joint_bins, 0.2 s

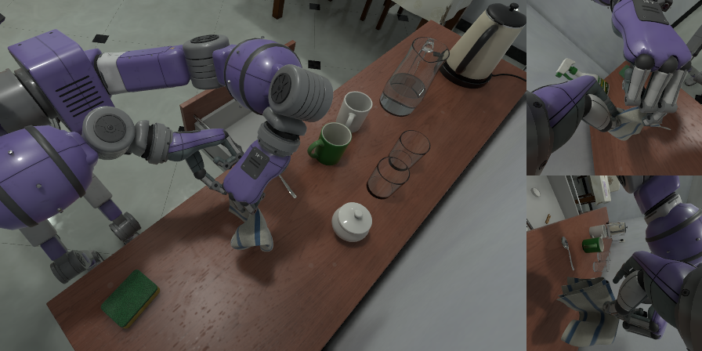R joints 150 -7 -92 88 -123 43 -165, 505 301 1044, 72 18 -67, -6 98 19, 27, tips 15 17 124, 15 76 125, 7 44 74, -10 40 66. L joints -39 128 102 66 121 -99 -67, 559 288 1037, 10 5 -99, -1 100 5, 0, tips 12 -35 124, 17 -50 125, 6 -45 63, -10 -43 56. Torso joints 279. Camera 728 101 1545, -32 41 -85, 70 71 8

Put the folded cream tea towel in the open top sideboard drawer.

123 129 125 126 124 124 127 73 128 128 128 128 128 128 128 128 128 128 128 128 128 128 128 128 128 128 128 0 128 128 128 128 128 128 128 128 128 128 128 128 128
